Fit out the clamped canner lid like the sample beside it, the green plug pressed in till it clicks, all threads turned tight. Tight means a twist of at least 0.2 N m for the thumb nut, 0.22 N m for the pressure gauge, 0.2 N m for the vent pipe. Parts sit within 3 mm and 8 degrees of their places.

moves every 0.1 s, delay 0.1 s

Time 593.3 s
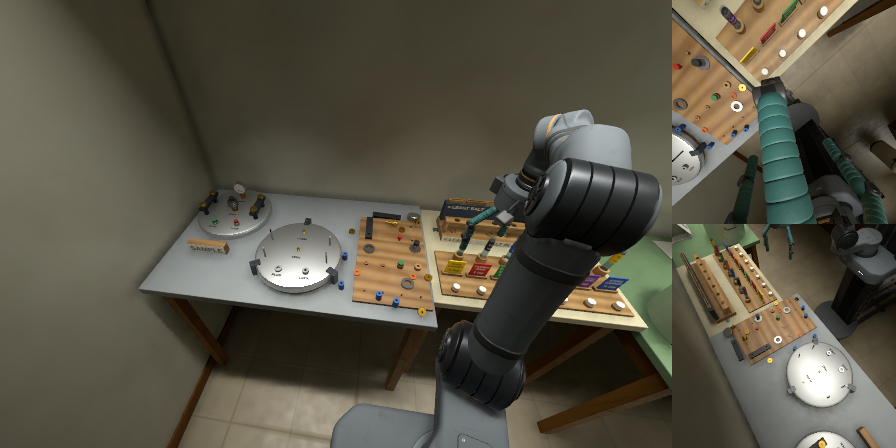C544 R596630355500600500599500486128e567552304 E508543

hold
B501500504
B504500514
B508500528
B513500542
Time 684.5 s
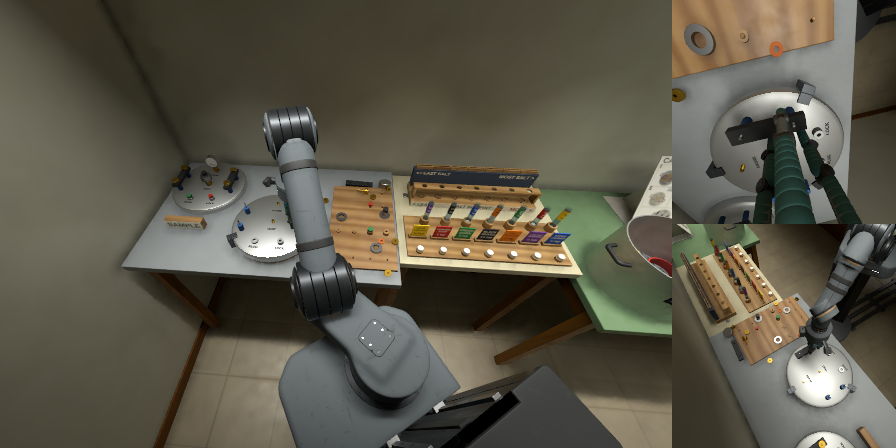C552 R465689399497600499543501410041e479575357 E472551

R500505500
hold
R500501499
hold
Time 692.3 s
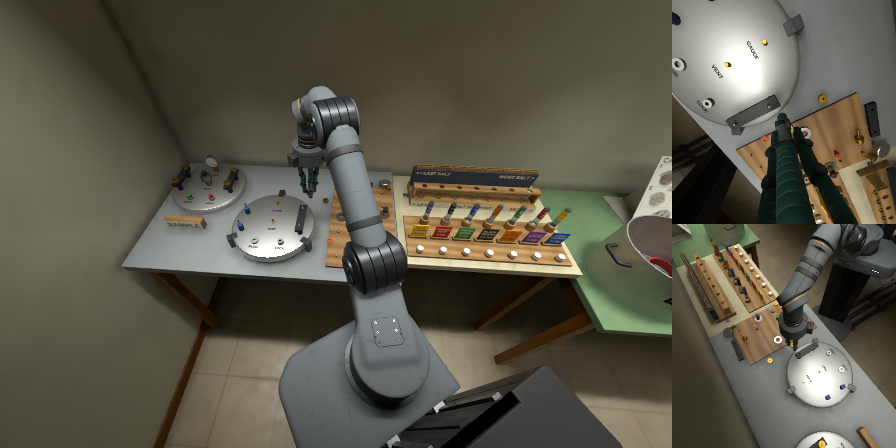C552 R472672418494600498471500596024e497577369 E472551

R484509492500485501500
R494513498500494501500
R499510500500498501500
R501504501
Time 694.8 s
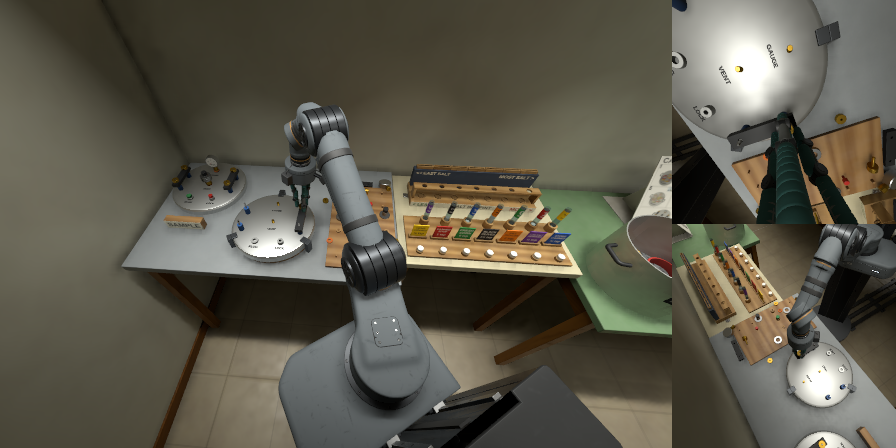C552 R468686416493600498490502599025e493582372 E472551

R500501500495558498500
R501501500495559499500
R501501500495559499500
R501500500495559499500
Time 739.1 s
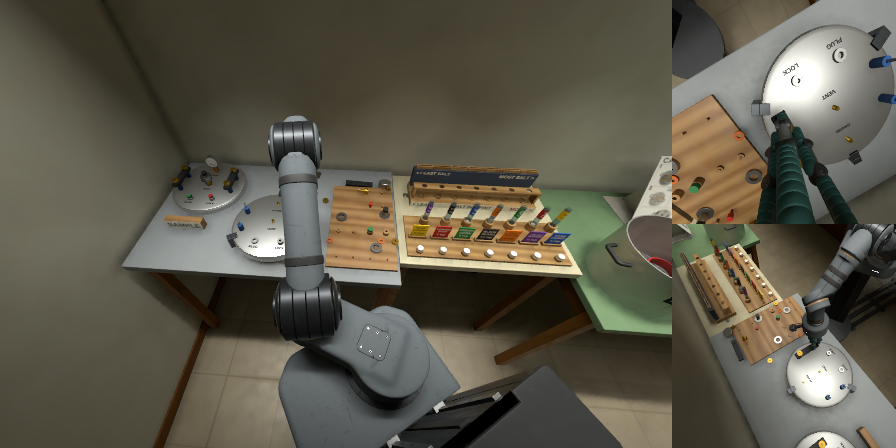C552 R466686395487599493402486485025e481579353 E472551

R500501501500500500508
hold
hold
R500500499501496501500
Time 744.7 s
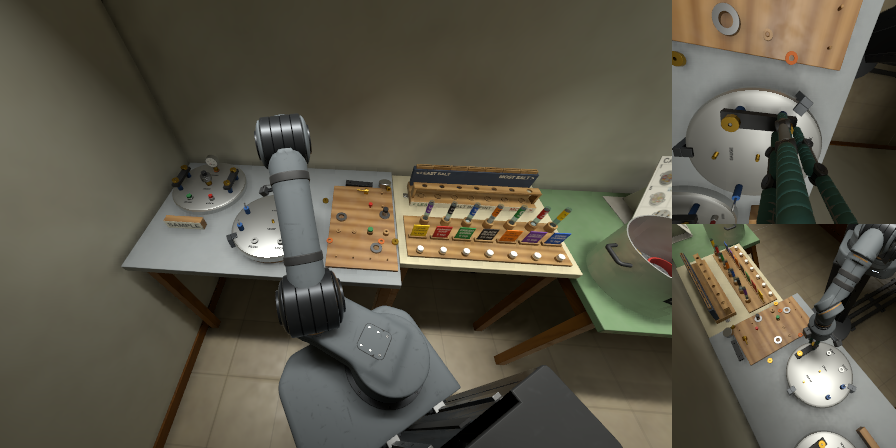C552 R466687395500600500557500418024e476576350 E472551

R499500500500559499500
R499500500500558499500
R499500500501558500500
R499500500501558499500e496508493
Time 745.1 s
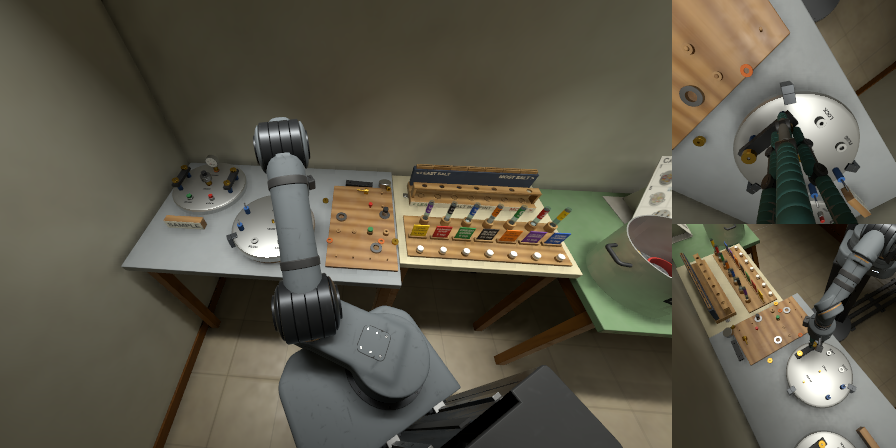C552 R466687395500600499485499401024e475578349 E472551

R499500500500558499500
R500500500501558500500
R500500500501559500500
R500500500500555499500
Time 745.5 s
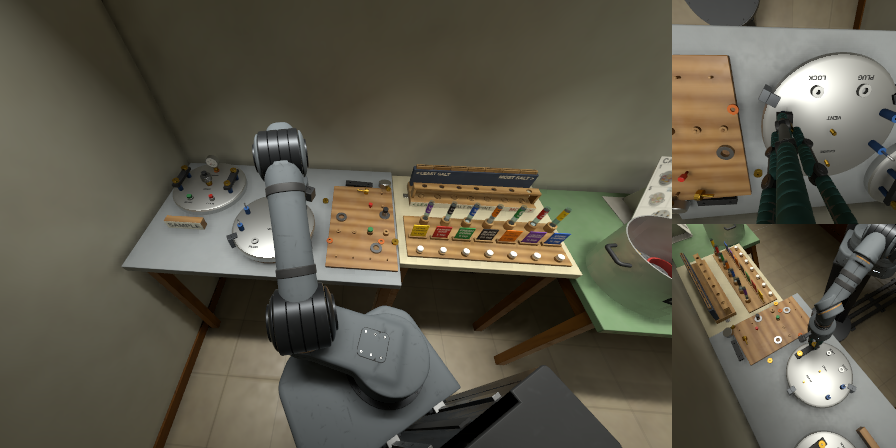C552 R466687395500600500410500457024e475581346 E472551

R500500500500534499500
R500500500500513499500
hold
R500500500500500500500
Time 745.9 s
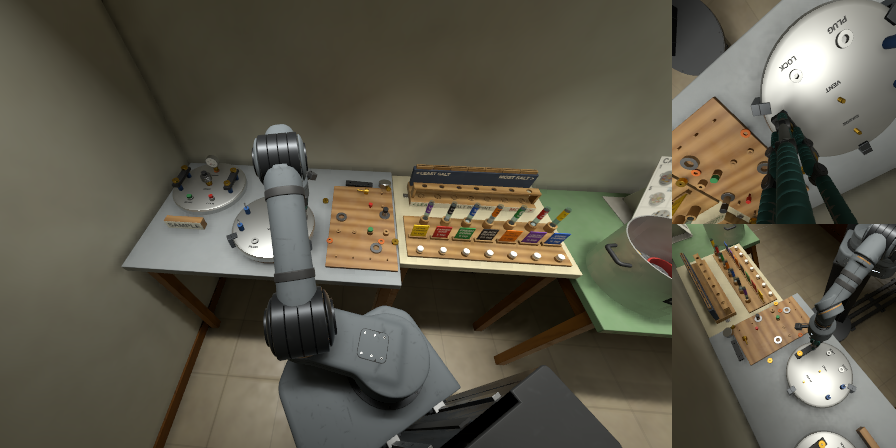C552 R466687395500600500400500497024e474582346 E472551

hold
hold
R500500500500500500510
R500500500500500500509
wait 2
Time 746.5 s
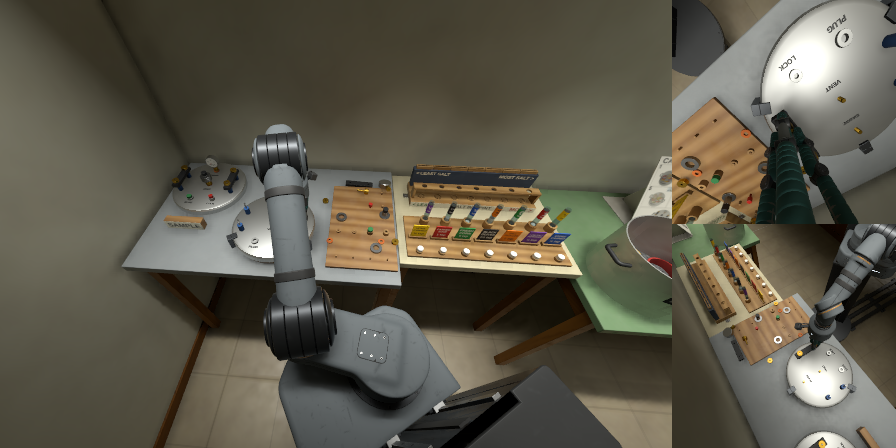C552 R466687395500600500400500497030e474582346 E472551

R500500500500496500500
R500500500500477500500
R500500500500456500500
R500500500500446500500
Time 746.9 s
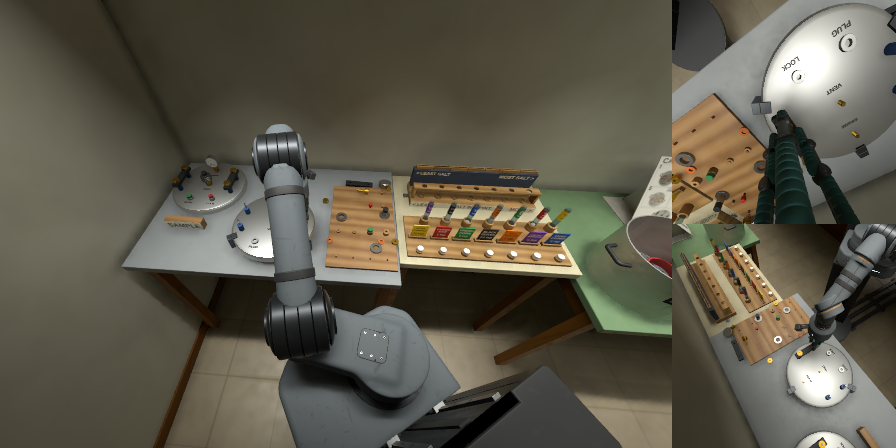C552 R466687395500600500401500484033e475581347 E472551

R500500501500444500500
R500500500500444500500
R500500500499444500500
R500500500499444500500e501498502
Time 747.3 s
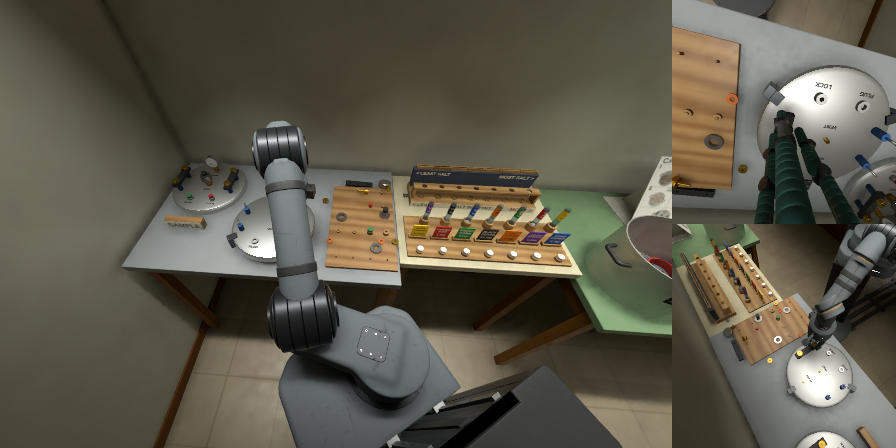C552 R466687395501600500453500412033e475579348 E472551

R500500500500444500500
R500500500500444501500
R500499500499444501500
R501500500499444500500
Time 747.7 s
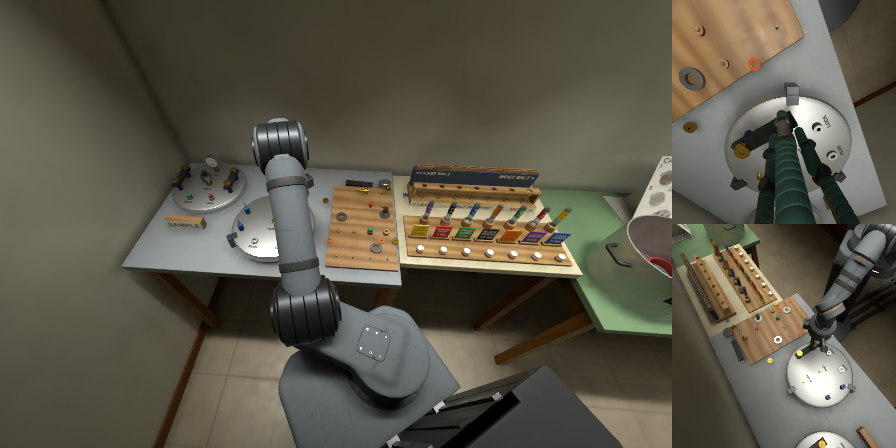C552 R466687395500600500534500406033e476577350 E472551

R500500500500445500500
R499500500500444500500
R500500500499444500500
R501500500499444500500
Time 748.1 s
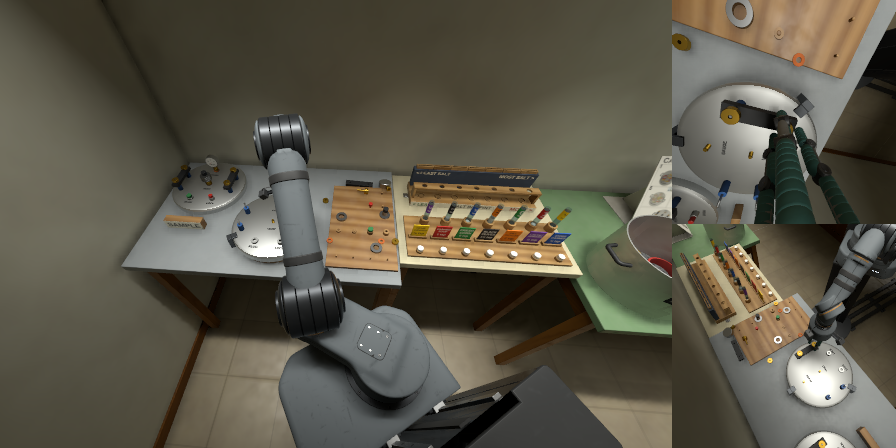C552 R466687395501600500592499461033e476575351 E472551

R500500501499444501500
R500500500499444501500
R500500500500444500500
R500500500500444500500e500499501
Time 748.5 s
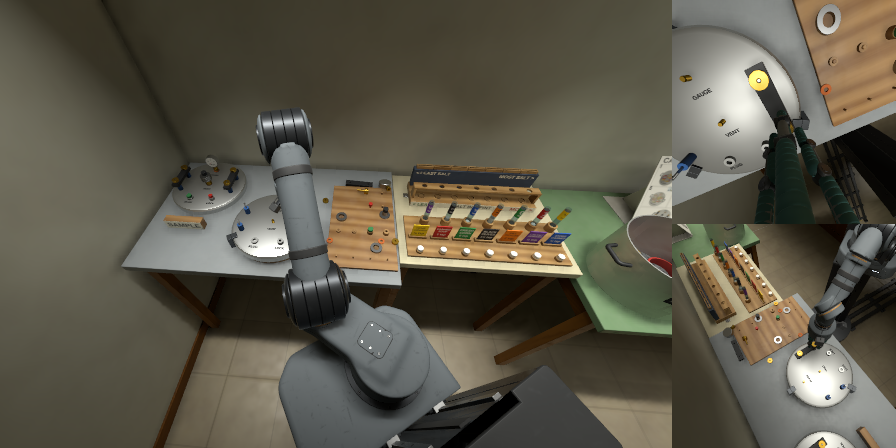C552 R466687395500600500591500542033e477573353 E472551

R499500500500444500500
R500500499499444500500
R500500500499444500500
R500500501499444500500
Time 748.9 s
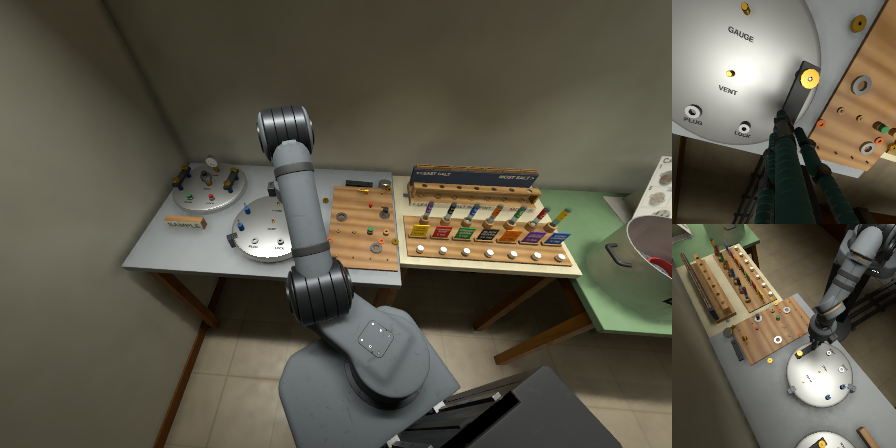C552 R466687395501600500530500595033e478572354 E472551

R500500500500444500500
R500500499500444501500
R500500500499445501500
R500500501499445500500
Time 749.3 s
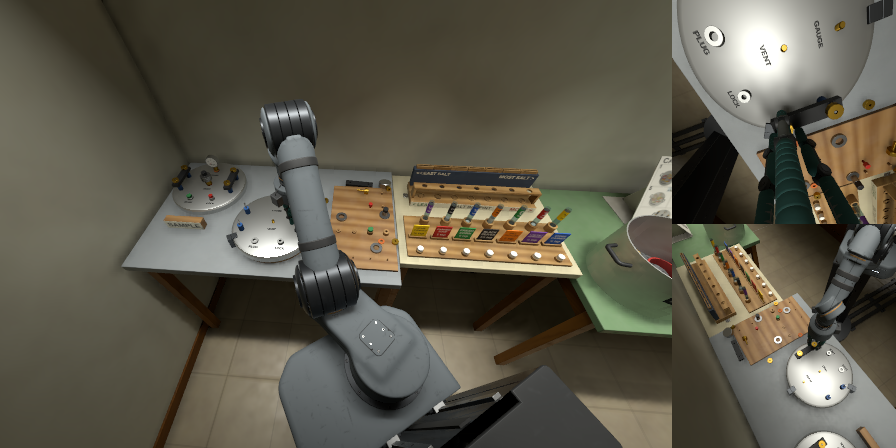C552 R466687395500600500450500587033e480571356 E472551

R500500501500448500482
R500500499500467500500
R500500499500488500500
hold
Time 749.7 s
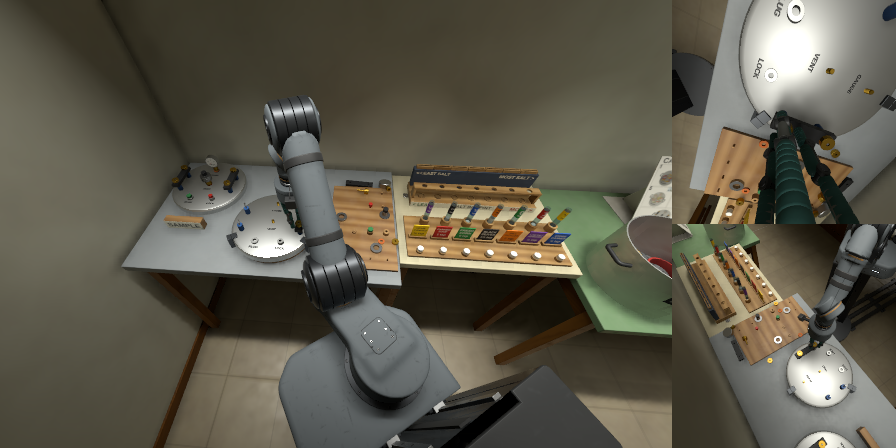C552 R466687395501600500410501545028e480571357 E472551

hold
hold
hold
hold
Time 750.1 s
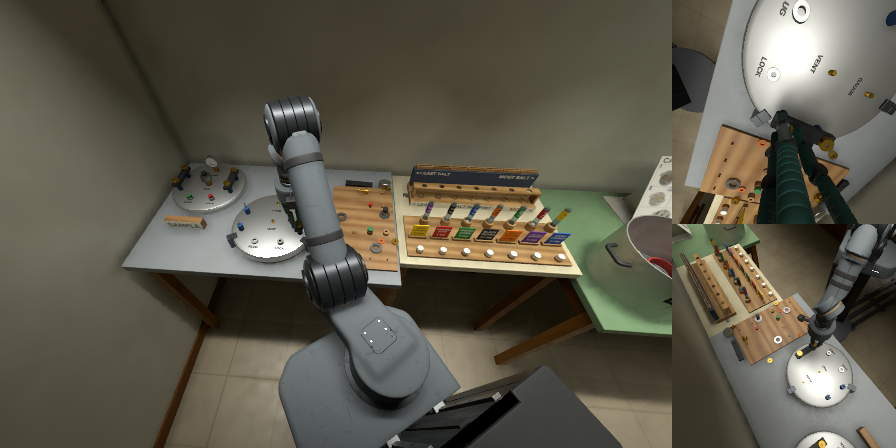C552 R466687395501600500410501543024e480571357 E472551

R499500500500504500500
R499500500500524500500
R499500500500546500500
R499500500500557500500
